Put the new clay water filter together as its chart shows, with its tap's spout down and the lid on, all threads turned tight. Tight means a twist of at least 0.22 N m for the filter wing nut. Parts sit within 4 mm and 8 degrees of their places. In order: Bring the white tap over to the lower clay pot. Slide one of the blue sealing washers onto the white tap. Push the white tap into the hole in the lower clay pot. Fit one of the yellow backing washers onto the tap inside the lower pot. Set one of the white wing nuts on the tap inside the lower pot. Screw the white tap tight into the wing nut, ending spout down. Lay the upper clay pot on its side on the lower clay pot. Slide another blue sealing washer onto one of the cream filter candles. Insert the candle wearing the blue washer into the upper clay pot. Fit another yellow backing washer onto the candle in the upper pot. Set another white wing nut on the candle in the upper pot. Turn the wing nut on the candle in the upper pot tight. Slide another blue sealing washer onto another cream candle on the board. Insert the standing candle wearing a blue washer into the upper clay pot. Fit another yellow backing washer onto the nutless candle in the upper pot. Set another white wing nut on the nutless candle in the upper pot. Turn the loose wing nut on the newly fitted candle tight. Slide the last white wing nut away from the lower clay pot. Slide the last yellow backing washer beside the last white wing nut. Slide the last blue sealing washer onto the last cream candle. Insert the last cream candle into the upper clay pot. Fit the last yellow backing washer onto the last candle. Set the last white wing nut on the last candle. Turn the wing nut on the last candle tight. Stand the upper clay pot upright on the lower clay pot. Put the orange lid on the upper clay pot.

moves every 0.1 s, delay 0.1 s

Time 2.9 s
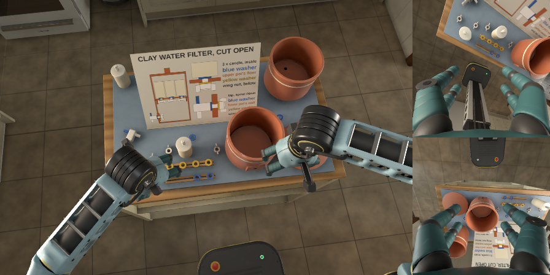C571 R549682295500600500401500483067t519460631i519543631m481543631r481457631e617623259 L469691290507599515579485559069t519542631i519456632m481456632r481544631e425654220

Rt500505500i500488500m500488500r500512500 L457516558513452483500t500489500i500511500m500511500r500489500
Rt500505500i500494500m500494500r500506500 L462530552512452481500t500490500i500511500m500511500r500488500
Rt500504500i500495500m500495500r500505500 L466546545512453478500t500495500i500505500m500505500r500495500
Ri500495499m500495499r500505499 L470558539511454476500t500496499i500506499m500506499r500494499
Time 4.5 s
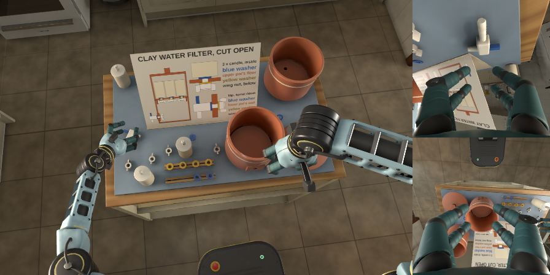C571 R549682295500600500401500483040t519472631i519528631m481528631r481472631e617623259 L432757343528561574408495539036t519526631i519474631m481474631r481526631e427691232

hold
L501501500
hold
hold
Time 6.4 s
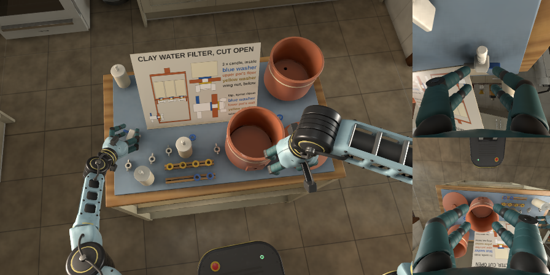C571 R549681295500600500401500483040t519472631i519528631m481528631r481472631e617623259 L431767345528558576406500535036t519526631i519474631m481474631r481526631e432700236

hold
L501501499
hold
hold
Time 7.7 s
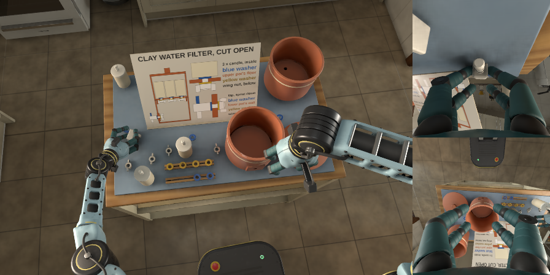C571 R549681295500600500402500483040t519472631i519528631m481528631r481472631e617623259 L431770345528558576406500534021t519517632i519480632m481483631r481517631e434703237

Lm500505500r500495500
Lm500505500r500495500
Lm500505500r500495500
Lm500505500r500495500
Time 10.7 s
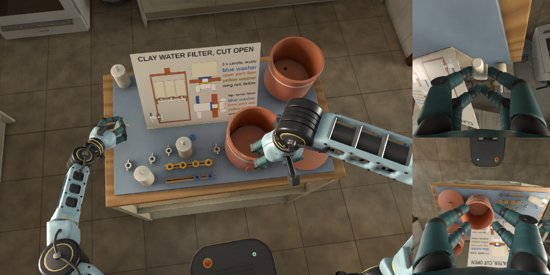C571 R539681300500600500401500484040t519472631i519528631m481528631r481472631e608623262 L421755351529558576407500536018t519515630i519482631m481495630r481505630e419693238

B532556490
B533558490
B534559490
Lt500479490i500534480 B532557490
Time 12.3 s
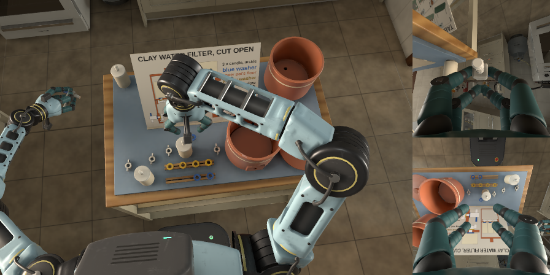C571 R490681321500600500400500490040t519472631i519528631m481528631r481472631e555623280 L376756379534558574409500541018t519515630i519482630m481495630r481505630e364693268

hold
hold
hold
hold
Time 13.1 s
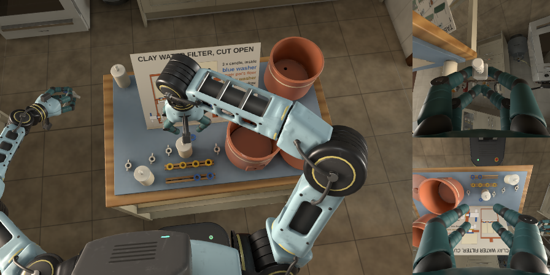C571 R489681321500600500400500490040t519472631i519528631m481528631r481472631e555623280 L375756379534558574409500541018t519515630i519482630m481495630r481505630e364693268

Le503521494
Le504522494
Le506523495
Le508524495
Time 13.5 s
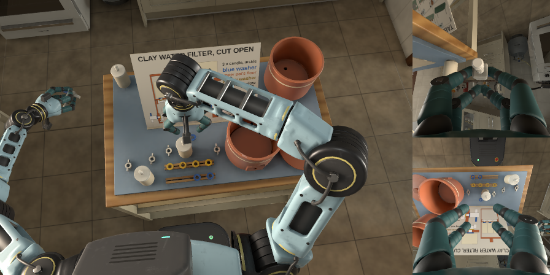C571 R490681321500600500400500490040t519472631i519528631m481528631r481472631e555623280 L376756379534558574409500541018t519515630i519482630m481495630r481505630e364699266

Le509524496
Le511525497
Le511522498
hold
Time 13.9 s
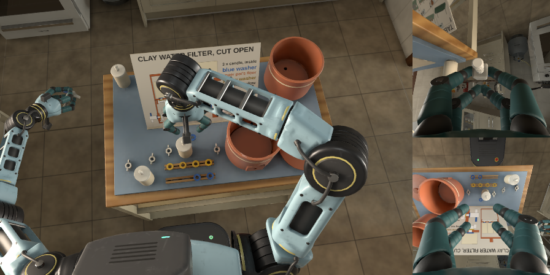C571 R490681321500600500400500490040t519472631i519528631m481528631r481472631e555623280 L376756379534558574409500542018t519515630i519482630m481495630r481505630e367706264

hold
hold
hold
hold
L508499495500503501500
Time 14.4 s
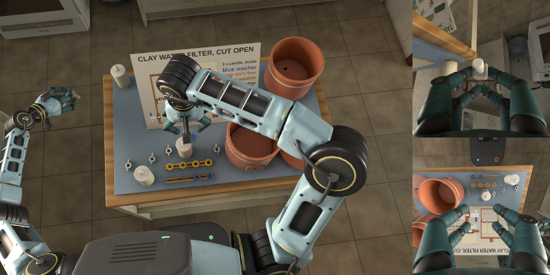C571 R490681321500600500400500490040t519472631i519528631m481528631r481472631e555623280 L375756379534558574409500541018t519515630i519482630m481495630r481505630e368709264

L517500489499506501500
L533502480498512502500
L547503472497518502500t500480491i500535480
L559504466497523502500
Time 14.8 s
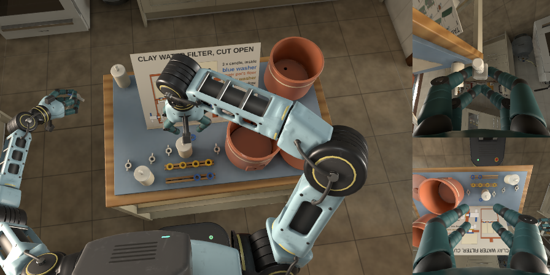C571 R490681321500600500400500490040t519472631i519528631m481528631r481472631e555623280 L381756376538559571412499548018t519515630i519482630m481495630r481505630e367709262

L565504463497526502500
L569505462498528501500
L570505461498528501500
L570505460499528500500
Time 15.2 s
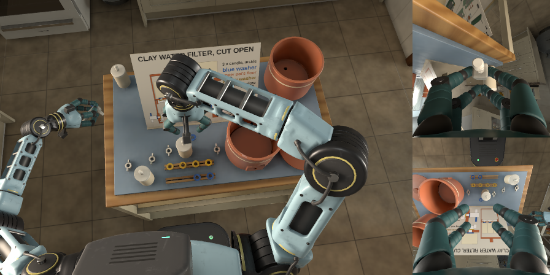C571 R490681321500600500400500490040t519472631i519528631m481528631r481472631e555623280 L402758364554562557428499570018t519515630i519482630m481495630r481505630e365710258

L570505460499528499500
L570506460499529498500
L570506461500528497500
L569506462501528496500
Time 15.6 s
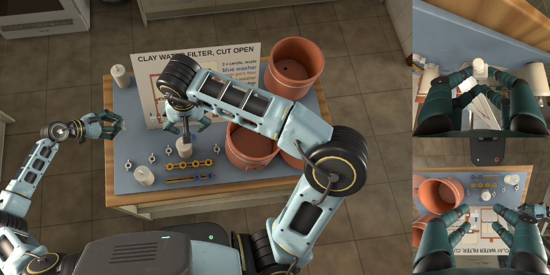C571 R490681321500600500400500490040t519472631i519528631m481528631r481472631e555623280 L424760351569563537453500588018t519515630i519482630m481495630r481505630e367712257

L565507464501526496500
L553511470501521496500
L539515478501515497500
L523519486500509498500
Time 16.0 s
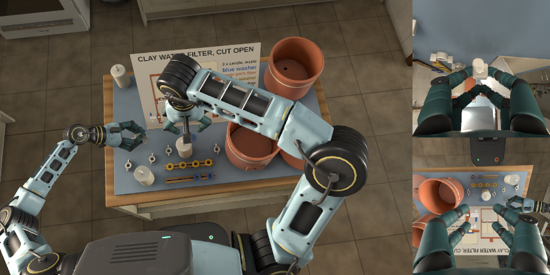C571 R490681321500600500400500490040t519472631i519528631m481528631r481472631e555623280 L444763340579559518477500597018t519515630i519482630m481495630r481505630e371717260

L511519493
L504514497
L501509498
hold
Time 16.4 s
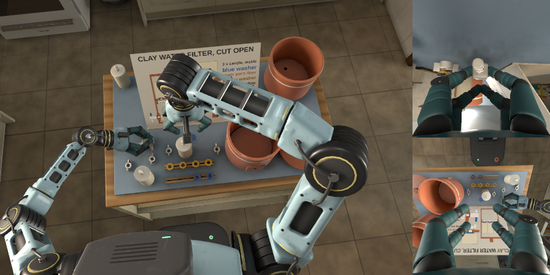C571 R490681321500600500400500490040t519472631i519528631m481528631r481472631e555623280 L448769338580558513483501599018t519515630i519482630m481495630r481505630e375720261

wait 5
L500500500
hold
L500500499
hold
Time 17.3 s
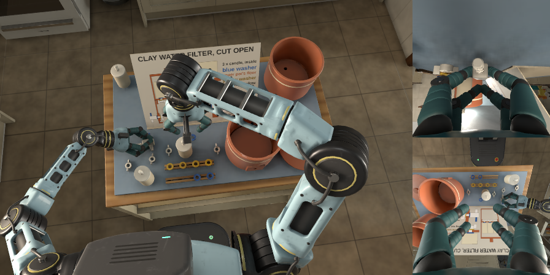C571 R490681321500600500400500490040t519472631i519528631m481528631r481472631e555623280 L447770338580558513483501599018t519515630i519482630m481495630r481505630e375720261

hold
Rt500502500i500496499m500496499r500504499 Lt500490497i500519492m500516491r500484491
Rt500507499i500489498m500489498r500511498 Lt500501500i500501500m500501500r500501500
Rt500503499i500495499m500495499r500505499 Lt500502500i500498500m500498500r500502500
Rt500500501i500502501m500502501r500498501 Lt500503500i500496500m500496500r500504500
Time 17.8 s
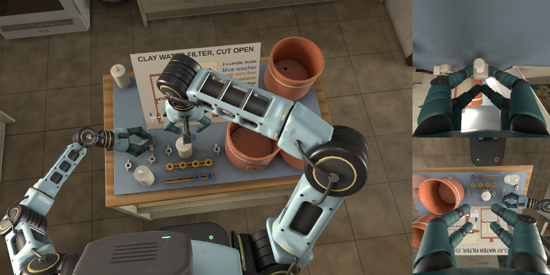C571 R490681321500600500400500490030t519476630i519522630m481522630r481478630e555623280 L447770338580558514483501599021t519518630i519481631m481494630r481507630e375720261

Rt500498501i500505501m500505501r500495501 Lt500510500i500490500m500484500r500515500
Lt500511500i500489500m500483501r500517501
Lt500505500i500495500m500486501
Li500501500m500492500r500508500
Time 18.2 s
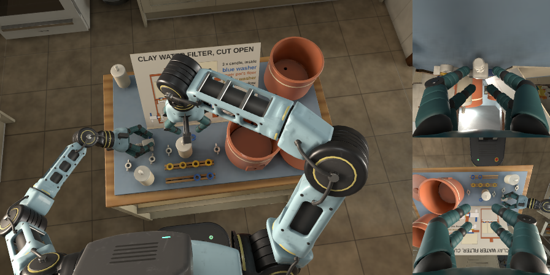C571 R490681321500600500400500490035t519475631i519525631m481525631r481475631e555623280 L447770338580558514483501599040t519527631i519471631m481480631r481520631e375720261

R499503502500497500500 L500497499m500496500r500504500
R495508506501492500500 L500493499
R488519515502483499500 L498485499
R480532525502472499500 L494475499500500499500
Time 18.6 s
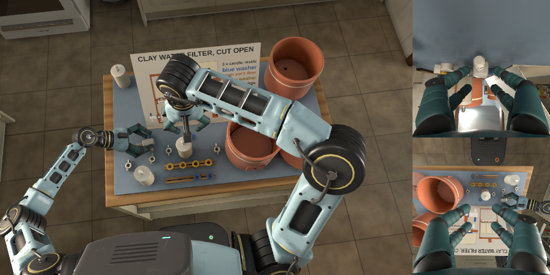C571 R489683322500600500401500485035t519475631i519526631m481526631r481474631e554624281 L447769338580558514483501599037t519526631i519473631m481475631r481526631e375720261

R472544532503463500500 L484467498500500498500
R466554534503457501500 L472460495499500497500
R463559532503455502500 L460457492499500496500
R462563528503455503500 L451456488499500496500
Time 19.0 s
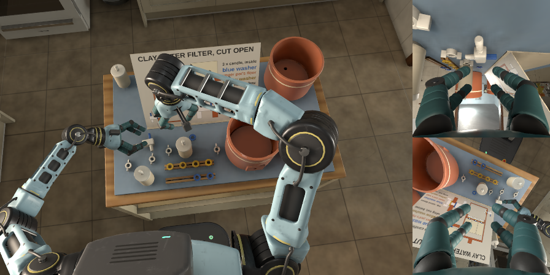C571 R480697332500600502414501449035t519475631i519526631m481526631r481474631e547630291 L442759337581557514482501598037t519526631i519474631m481474631r481526631e371717259

R462565524503456504500 L445458484500500496500
R463568519503457505500 L442460480
R464570514503459506500 L442462477500500499500
R466572509503461506500 L442463474500501501500
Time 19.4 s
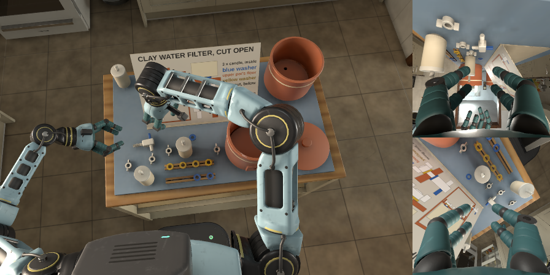C571 R468718340496600502448500414035t519475631i519526631m481526631r481474631e537643302 L424745333583554514482502598037t519526631i519474631m481474631r481526631e362709251

R469573504503463507500 L444464472500501502500
R471574499502465507500 L447466470501502503500
R475574494502467507500 L456471472501502503500
R478572491502470506500 L467478477500502503500
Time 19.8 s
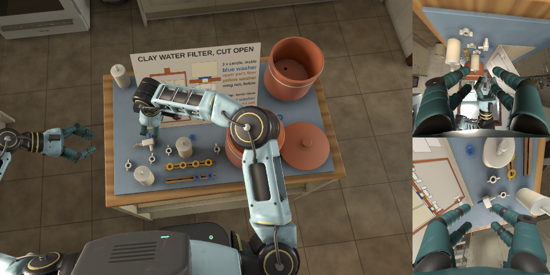C571 R457741342489599500487499401035t519475631i519526631m481526631r481474631e529659308 L406734324581556515482501598037t519526631i519474631m481474631r481526631e354697241

R483562489502475505500 L479486485
R489547490501482504500
R494530493501488503500 L496496496
hold
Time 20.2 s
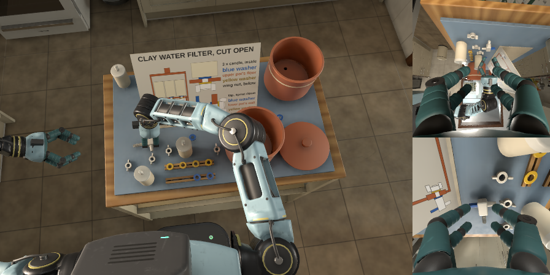C571 R451760339484599497513499401035t519475631i519526631m481526631r481474631e523674309 L399730320580558514483500599037t519526631i519474631m481474631r481526631e352689236

hold
R501501498
hold
hold
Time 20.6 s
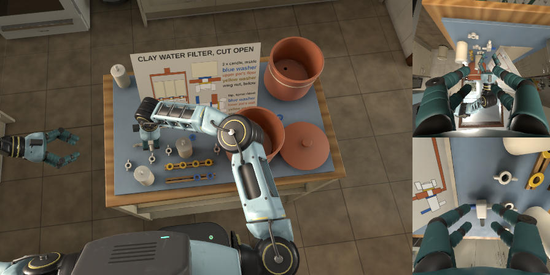C571 R451763338483599497517500401035t519475631i519526631m481526631r481474631e523676309 L398730319580558513483501599037t519526631i519474631m481474631r481526631e352689236

R501499498
R501499497500499500500
R500499497
R500499496500498500500
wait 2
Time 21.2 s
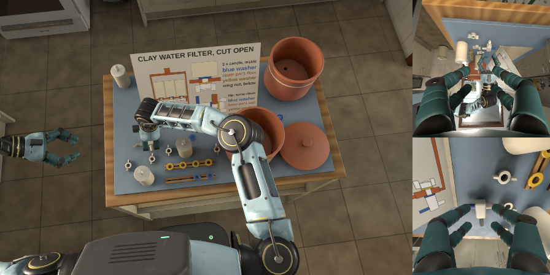C571 R450763338483599497518500402035t519475631i519526631m481526631r481474631e523676309 L398730319580558513483501599037t519526631i519474631m481474631r481526631e352689236

hold
hold
Re497498499
hold
hold
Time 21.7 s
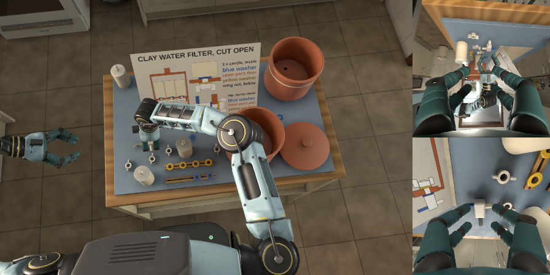C571 R450763337483599497519500402035t519475631i519526631m481526631r481474631e523676309 L398730319580558513483501599037t519526631i519474631m481474631r481526631e352689236

R502499500
R502499500500499500500
hold
hold
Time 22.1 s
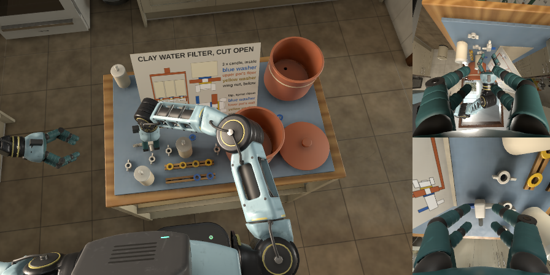C571 R451763338483599497519500402035t519475631i519526631m481526631r481474631e522675309 L398730319580558513483501599037t519526631i519474631m481474631r481526631e352689236

hold
R501505499
R501511499501501500500
R501519500501502500500
R501524500501503500500
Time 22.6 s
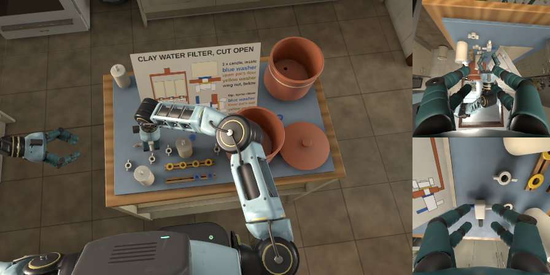C571 R451764338484599497520500402035t519475631i519526631m481526631r481474631e522676309 L398730319580558513483501599037t519526631i519474631m481474631r481526631e352689236

R501523500
R501519500
R501511500500501501500
hold
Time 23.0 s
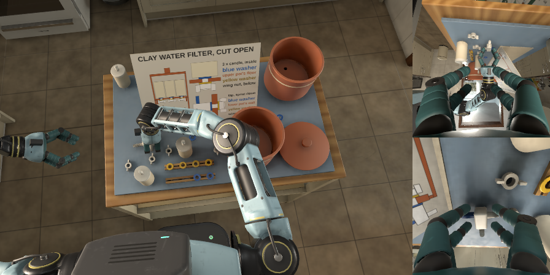C571 R450771338484599497517500401035t519475631i519526631m481526631r481474631e520681309 L398730319580558513483501599037t519526631i519474631m481474631r481526631e352689236

hold
hold
Rt500505500i500495500m500495500r500505500
hold
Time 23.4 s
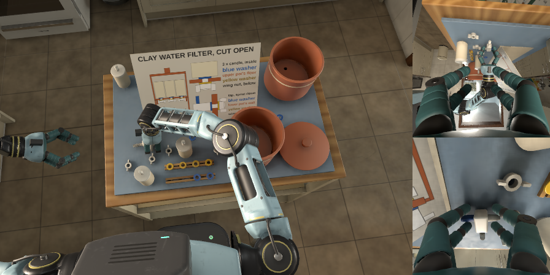C571 R450773338483598497517500401035t519475631i519526631m481526631r481474631e520682309 L398730319580558513483501599037t519526631i519474631m481474631r481526631e352689236

Rt500505500i500495500m500495500r500505500
Rt500505500i500495500m500495500r500505500
Rt500505500i500495500m500495500r500505500
Rt500505500i500495500m500495500r500505500
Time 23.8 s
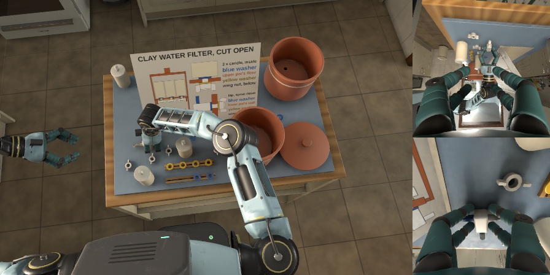C571 R450773338483598497517500401022t519481631i519519631m481520631r481480631e520682309 L398730319580558513483501599037t519526631i519474631m481474631r481526631e352689236

Rt500505500i500495500m500501500r500499500
Rt500505500i500495500m500501500r500499500
Rt500505500i500495500
Rt500505500i500495500
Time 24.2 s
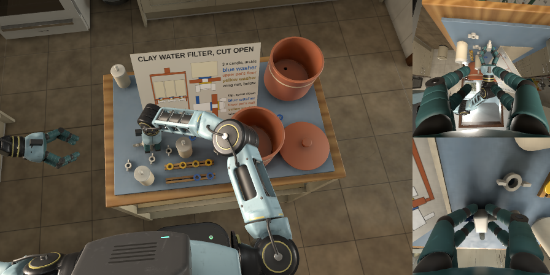C571 R450773338483598497517500401010t519488631i519514631m481520631r481480631e520682309 L398730319580558513483501599037t519526631i519474631m481474631r481526631e352689236

Rt500505500i500495500
Rt500505500i500495500
Rt500504500i500495500
Ri500495500
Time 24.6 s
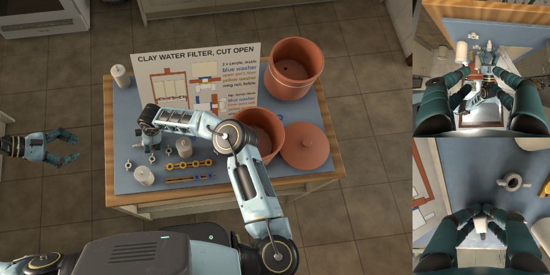C571 R450773338483598497517500401000t519494631i519509631m481520631r481480631e520682309 L398730319580558513483501599037t519526631i519474631m481474631r481526631e352689236

Rt500509496i500487494m500485495r500515495
Rt500518490i500475484m500472487r500529487
Rt500524484i500467475m500464479r500536479
R501498499t500523485i500468476
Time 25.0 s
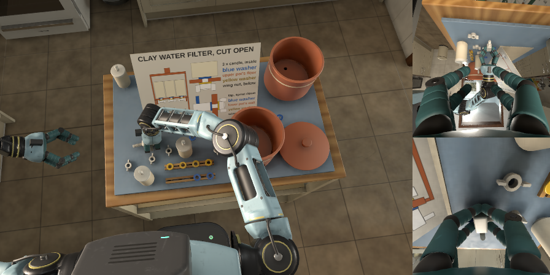C571 R450773338483599497517500401000t519496631i519506631m481517631r481483631e520682309 L398730319580558513483501599037t519526631i519474631m481474631r481526631e352689236

R501496499t500522486i500468477m500465480
R501493499r500534480
hold
hold
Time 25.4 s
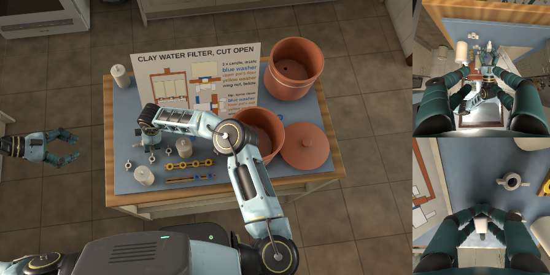C571 R450772338483598497517500401000t519496630i519506631m481517631r481483631e520681309 L398730319580558513483501599037t519526631i519474631m481474631r481526631e352689236

hold
R502501499t500518489i500473481m500470484r500530484
Rt500511493i500482489m500478491r500521491
R502496499t500505497i500492495m500488496r500512496
R501486499t500500499i500499499m500495499r500504499
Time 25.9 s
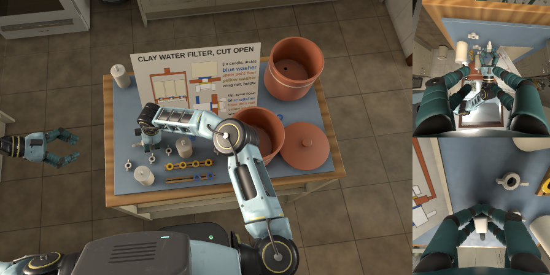C571 R450772338483598497517500401000t519496630i519506631m481517631r481483631e520681309 L398730319580558513483501599037t519526631i519474631m481474631r481526631e352689236

R500470498499500500500t500500499i500499499
R499454498
R498439497498499500500r500506498
R497428497498499500500t500501500
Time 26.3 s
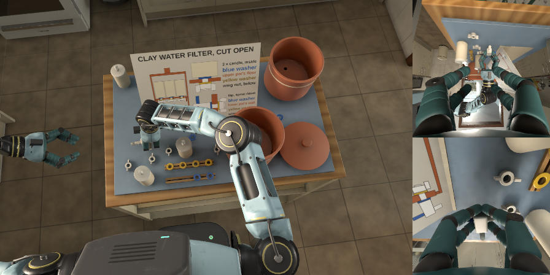C571 R450764338483598497517500401000t519494630i519508630m481518631r481482631e522677309 L398730319580558513483501599037t519526631i519474631m481474631r481526631e352689236

R497422497
R498420497
R501422499
R504427500500500500500t500502499
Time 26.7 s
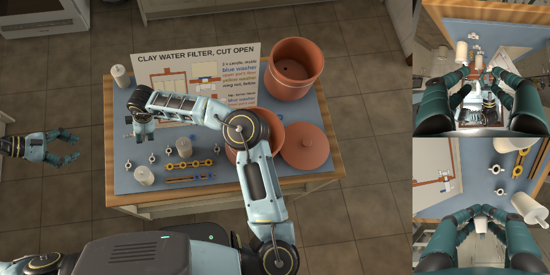C571 R449741338483598496517499401000t519494630i519508630m481518631r481482631e525665309 L398730319581558513483501599037t519526631i519474631m481474631r481526631e352689236

R506442501501500499500
R506459502
R504477500501500500500
R503489500i500497499
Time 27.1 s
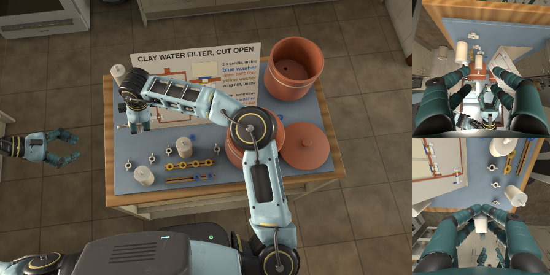C571 R450721338483599497517499401000t519494630i519508630m481518631r481482631e528655306 L398730319580558513483501599037t519526631i519474631m481474631r481526631e352689236

hold
hold
hold
hold
B498493495
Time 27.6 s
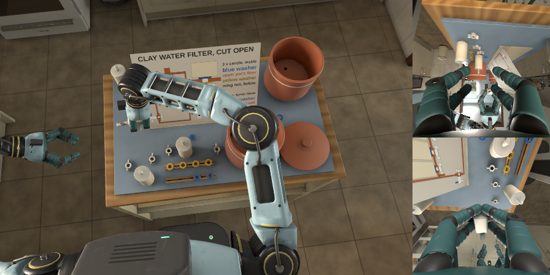C571 R451718338483599497517500401000t519494630i519508630m481518631r481482631e529654306 L398730319580558513483501599037t519526631i519474631m481474631r481526631e352689236

B494479486
Rt500502500 B489464477
B485453470
B483447466
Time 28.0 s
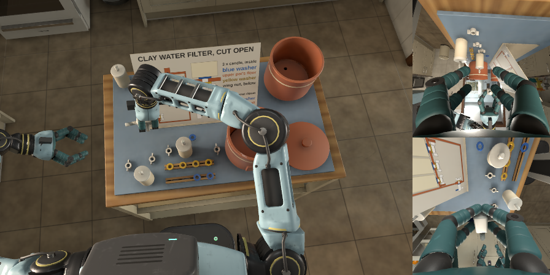C571 R461719338484599497514500401000t519494630i519508630m481518631r481482631e540654303 L408731321581557510487501599037t519526631i519474631m481474631r481526631e360689239

B483448466
Rt500502499 B486455471
B490467479
B495482489
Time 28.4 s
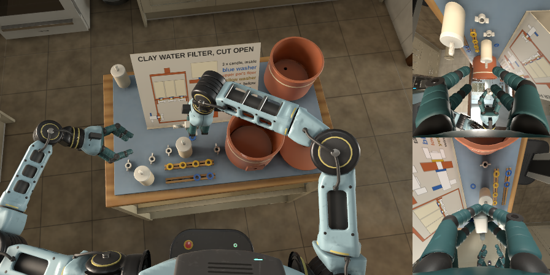C571 R497718334482598499504500400000t519494631i519508630m481518631r481482631e568654292 L442729322581558503496500600037t519526631i519474631m481474631r481526631e384689245

Rt500502499 B499490493
B504483488
B508468479
B510454470
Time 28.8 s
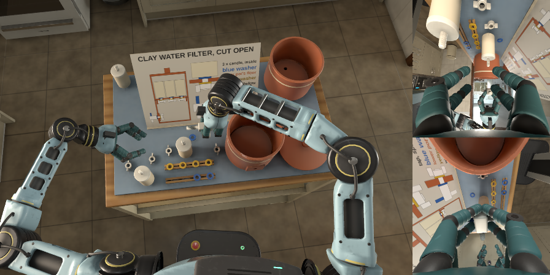C571 R505719333483599500501500400000t519495630i519508630m481518631r481482631e578655289 L450730323582557500499501600037t519526631i519474631m481474631r481526631e392689248

B511446465
B511444464
B510450468
B508461475
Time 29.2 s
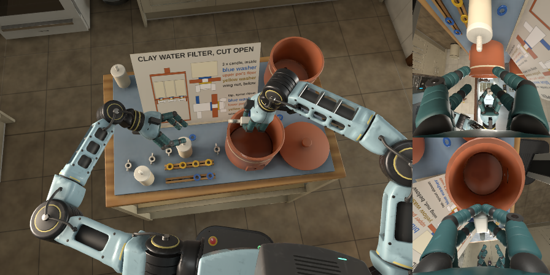C571 R541719337482598501491500400000t519495630i519508630m481518631r481482631e607654285 L486729331581558492509501600037t519526631i519474631m481474631r481526631e417689262

B505476484
hold
hold
hold
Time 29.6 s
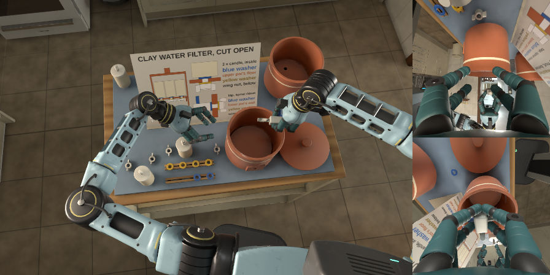C571 R558718336482598502486500401000t519495630i519508630m481518631r481482631e621654282 L502730334580558488514501599037t519526631i519474631m481474631r481526631e431689269

hold
hold
hold
hold
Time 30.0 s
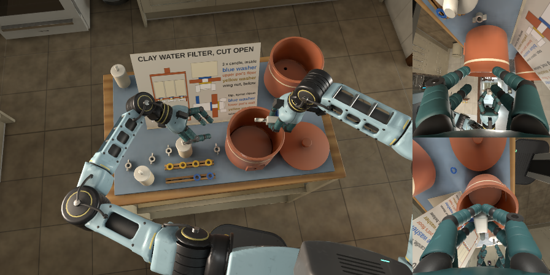C571 R556719337483599502486500401000t519495630i519508630m481518631r481482631e621654282 L501730334581558488514501599037t519526631i519474631m481474631r481526631e431689269

hold
hold
hold
hold
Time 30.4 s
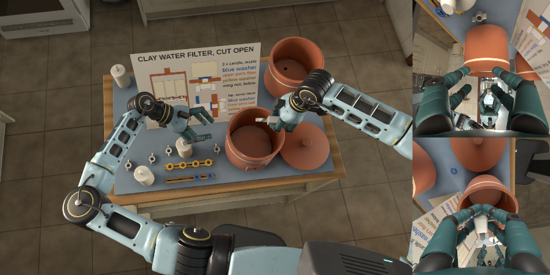C571 R556718337483599502486500401000t519495630i519508630m481518631r481482631e621654282 L501730334581558488514501599037t519526631i519474631m481474631r481526631e431689269

hold
hold
R508501496499499502500 L504494503501497496500t500496500i500504500m500504500r500496500
R517502493498498504500 L509487509502493492500
